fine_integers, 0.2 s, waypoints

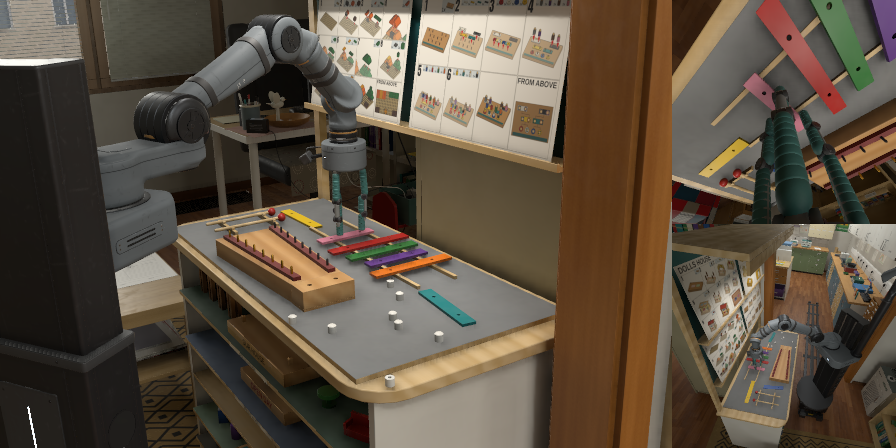R 646 -164 51, 0 0 -100, -55 -83 0, 52. Base. Camera -839 -883 586, 85 43 -31, 44 -90 -4
64635,-16359,5061,-30066,9108,1,5195,0,0,0

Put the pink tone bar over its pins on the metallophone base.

64630,-16357,4579,-30066,9107,1,5192,-1,-4,1
